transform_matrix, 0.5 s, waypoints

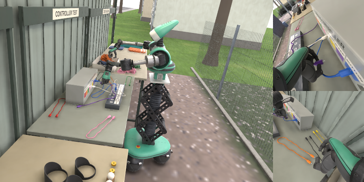R 492 -410 1035, -15 25 -96, 87 50 -1, 12, tips 17 28 106, 18 66 108, 6 44 74, -10 40 66, -21 39 60. L 520 78 887, 20 -9 -98, 4 -99 10, 2, tips 18 -35 106, 19 -58 108, 6 -45 62, -11 -44 55, -22 -42 50. Base. Camera 249 2080 1646, -3 -93 -36, -99 -2 13
right matrix: -0.478 0.866 -0.150 0.492 0.829 0.501 0.249 -0.410 0.290 -0.005 -0.957 1.035; gripper: 0.012; thumb: 0.017 0.028 0.106; index: 0.018 0.066 0.108; middle: 0.006 0.044 0.074; ring: -0.010 0.040 0.066; little: -0.021 0.039 0.060
left matrix: 0.979 0.045 0.197 0.520 0.063 -0.994 -0.089 0.078 0.192 0.100 -0.976 0.887; gripper: 0.002; thumb: 0.018 -0.035 0.106; index: 0.019 -0.058 0.108; middle: 0.006 -0.045 0.062; ring: -0.011 -0.044 0.055; little: -0.022 -0.042 0.050
base: 0.000 0.000 0.000

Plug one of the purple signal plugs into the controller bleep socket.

right matrix: -0.478 0.865 -0.150 0.492 0.829 0.501 0.248 -0.409 0.290 -0.005 -0.957 1.035; thumb: 0.016 0.028 0.106; little: -0.022 0.039 0.059
left matrix: 0.979 0.043 0.198 0.520 0.062 -0.994 -0.090 0.078 0.193 0.101 -0.976 0.887; gripper: 0.000; thumb: 0.019 -0.047 0.099; index: 0.021 -0.047 0.103; little: -0.022 -0.042 0.051
